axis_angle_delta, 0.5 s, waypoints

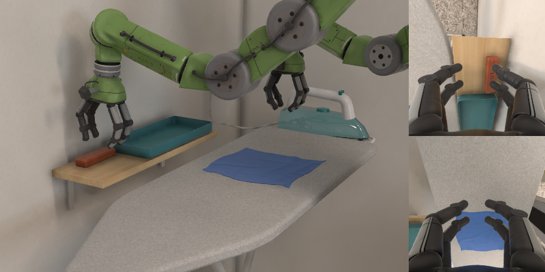R 433 -256 85, 0 0 -100, -100 -4 0, 30, tips 18 -23 146, 18 23 147, -18 23 147, -18 -23 147. L 648 264 76, 11 1 -99, 99 5 11, 53, tips 18 35 147, 18 -35 146, -18 -35 146, -18 35 146. Base. Camera -358 1422 510, 51 -81 -27, -84 -54 1

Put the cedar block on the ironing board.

right position: 0.0 0.0 0.0; gripper: 3.0; index: 0.0 0.0 0.0; middle: 0.0 0.0 0.0; ring: 0.0 0.0 0.0
left position: 0.4 -0.7 -0.5; rotation: 0.03 1.00 0.01 0.5; gripper: 8.1; thumb: 0.0 1.7 0.0; index: 0.0 -1.7 0.0; middle: 0.0 -1.7 0.0; ring: 0.0 1.7 0.0
base: 0.0 0.0 0.0
